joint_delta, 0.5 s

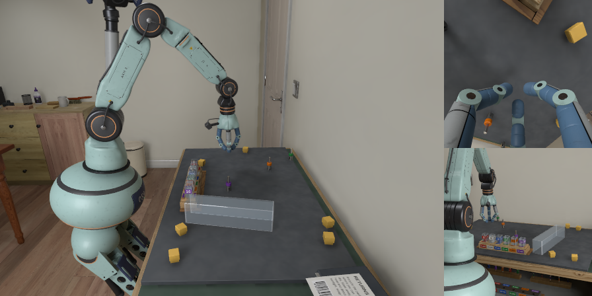R joints -14 16 114 0 40 -76, 416 117 118, 3 4 -100, 0 100 4, 19, tips 0 -17 147, 15 9 147, -15 9 147. Torso joints 274. Base. Camera 392 -961 529, 0 93 -36, 100 0 -2

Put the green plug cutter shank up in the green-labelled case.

R498633272537544476501i500500500m500501500
